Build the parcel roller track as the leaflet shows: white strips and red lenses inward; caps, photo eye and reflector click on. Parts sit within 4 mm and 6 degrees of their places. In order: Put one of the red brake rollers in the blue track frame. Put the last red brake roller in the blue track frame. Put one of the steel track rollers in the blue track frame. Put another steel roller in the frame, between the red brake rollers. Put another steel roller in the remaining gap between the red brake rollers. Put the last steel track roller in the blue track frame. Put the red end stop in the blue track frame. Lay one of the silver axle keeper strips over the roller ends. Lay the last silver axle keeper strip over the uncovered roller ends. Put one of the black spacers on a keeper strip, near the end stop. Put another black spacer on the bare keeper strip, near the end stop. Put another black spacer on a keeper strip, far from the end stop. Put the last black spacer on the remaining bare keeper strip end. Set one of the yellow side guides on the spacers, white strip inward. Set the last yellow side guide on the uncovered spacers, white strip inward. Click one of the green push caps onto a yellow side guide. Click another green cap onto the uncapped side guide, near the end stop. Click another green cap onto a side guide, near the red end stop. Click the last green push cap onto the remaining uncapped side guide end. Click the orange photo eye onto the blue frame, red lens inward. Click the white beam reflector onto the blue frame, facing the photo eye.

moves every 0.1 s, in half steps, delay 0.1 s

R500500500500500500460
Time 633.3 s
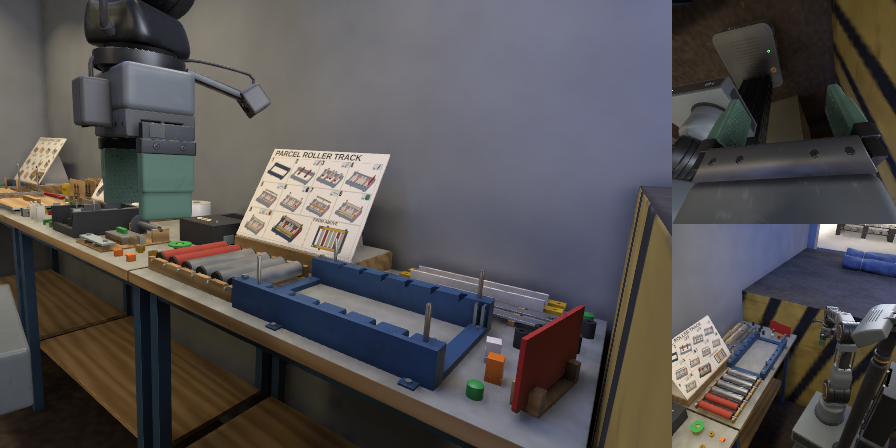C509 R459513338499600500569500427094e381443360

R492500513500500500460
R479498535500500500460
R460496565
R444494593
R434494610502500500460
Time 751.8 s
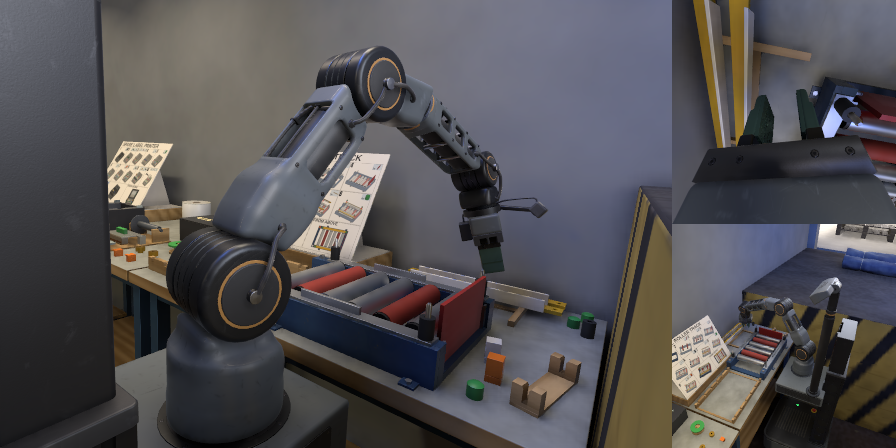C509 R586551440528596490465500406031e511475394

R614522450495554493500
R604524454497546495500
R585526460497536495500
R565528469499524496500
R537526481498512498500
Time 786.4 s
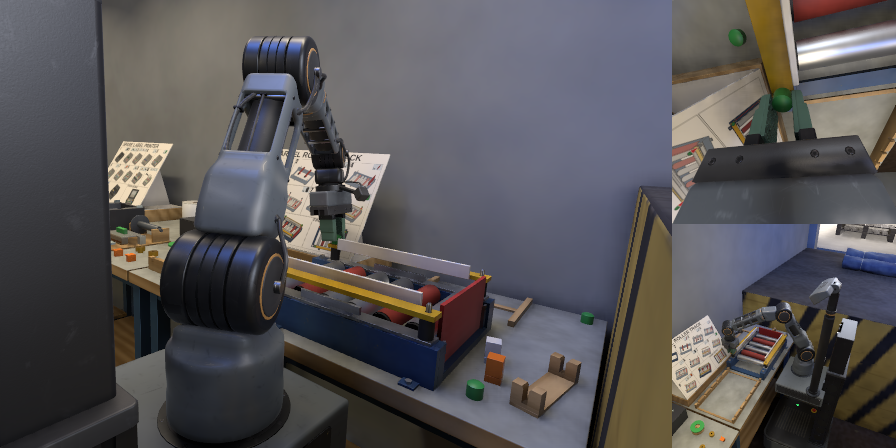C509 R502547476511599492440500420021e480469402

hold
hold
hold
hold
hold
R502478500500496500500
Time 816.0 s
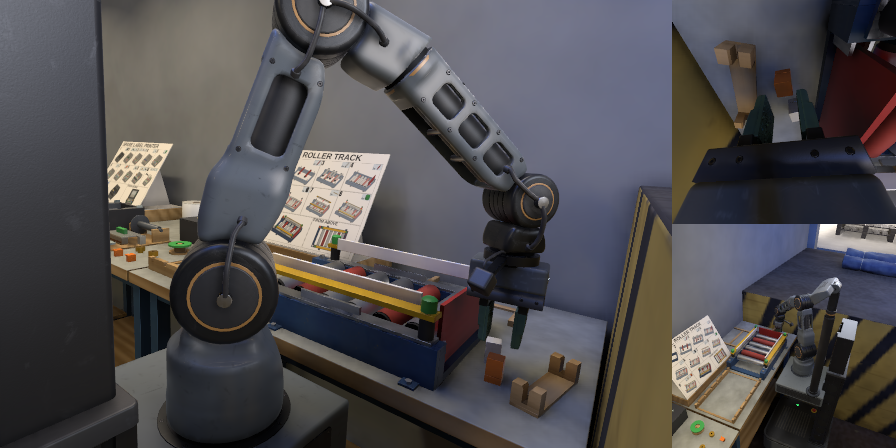C509 R562560381499600499414500550031e494461367

hold
hold
hold
R500514502500502500500
R500528502
R500536502502502500500
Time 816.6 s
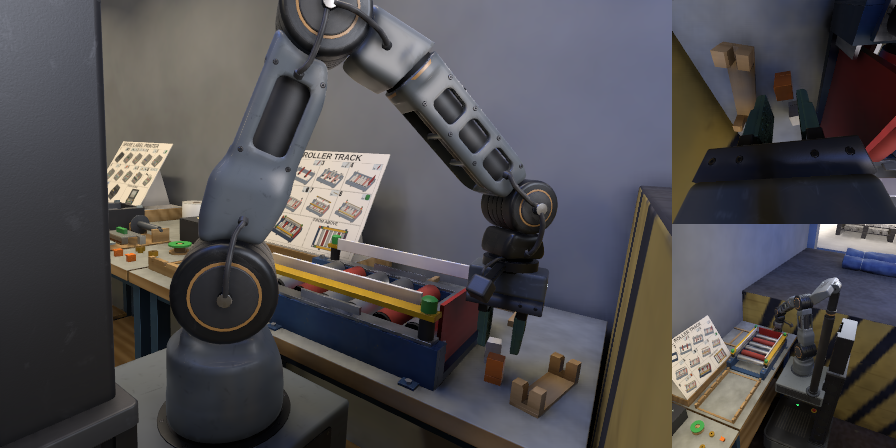C509 R562562381500600499414500551031e496461367

R500534500
R500528500
R500522500500500500469
R500514500
R500506500
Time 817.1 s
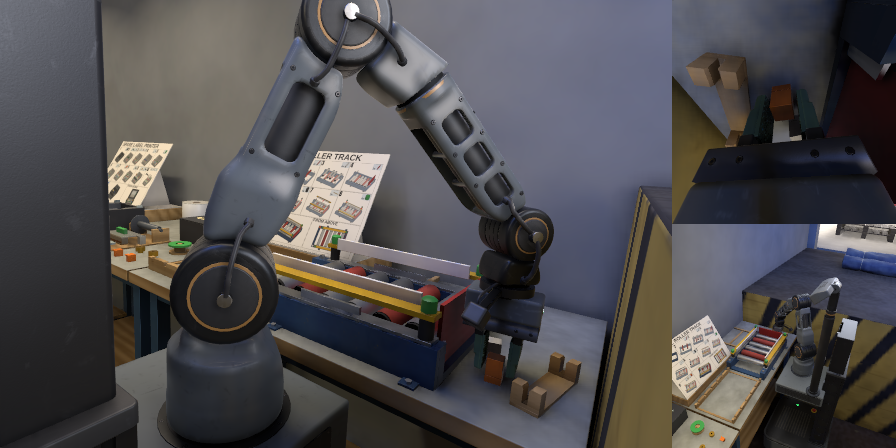C509 R562570381499600500414499552031e501463368

R500502500
hold
hold
R500478500
R500452500498498500500
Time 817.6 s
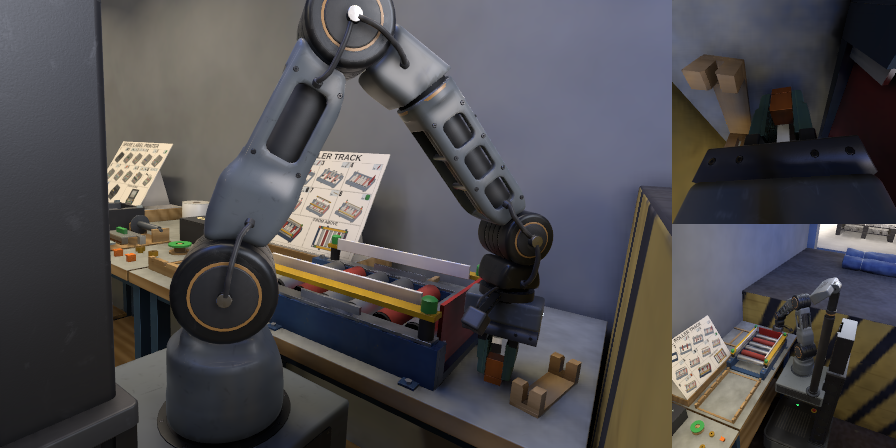C509 R562571381499600500414499552021e502463368

R497422504498492500500
R495398507500486500500
R488382516500478500500
R478380527500474500500
R463388545500470502500
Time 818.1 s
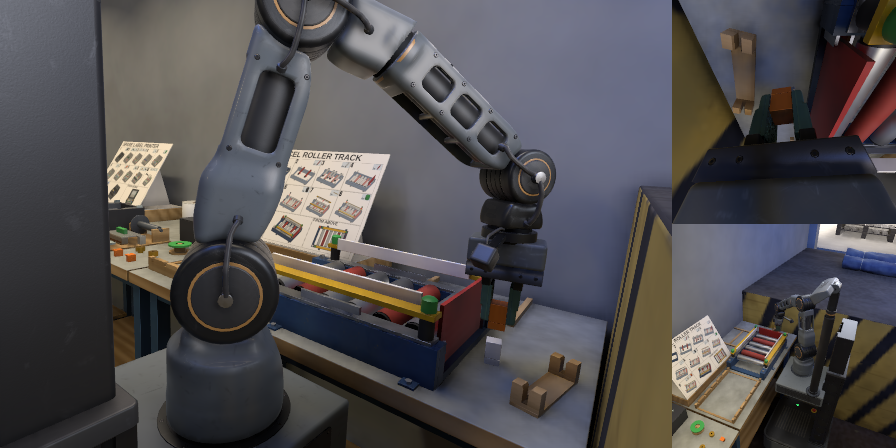C509 R560548383500600500409500542021e488459366

R449404561500466502500
R436428580500464500500
R426452592500462500500
R419478598500460502500
R419494603502460502500
